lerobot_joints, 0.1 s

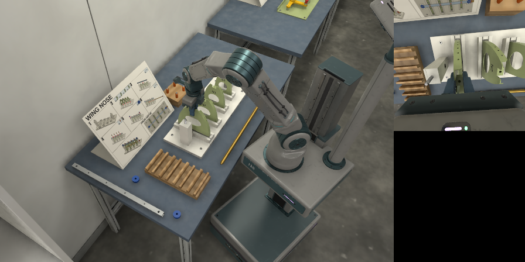R joints 32 31 -49 118 34 46 -31, 194 -411 166, 0 0 -100, -95 -32 -1, 16. Torso joints 530. Base. Camera 829 341 1255, -41 -47 -78, -75 66 0
{"j1.pos": 32.3, "j2.pos": 31.5, "j3.pos": -49.4, "j4.pos": 117.9, "j5.pos": 34.0, "j6.pos": 45.9, "j7.pos": -30.9, "grip.pos": 14, "t1.pos": 530.0, "forward.pos": 0.0, "left.pos": 0.0, "turn_left.pos": 0.0}

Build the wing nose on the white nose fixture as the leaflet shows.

{"j1.pos": 33.9, "j2.pos": 33.0, "j3.pos": -47.6, "j4.pos": 118.3, "j5.pos": 35.7, "j6.pos": 44.4, "j7.pos": -32.4, "grip.pos": 0, "t1.pos": 530.1, "forward.pos": 0.0, "left.pos": 0.0, "turn_left.pos": 0.0}
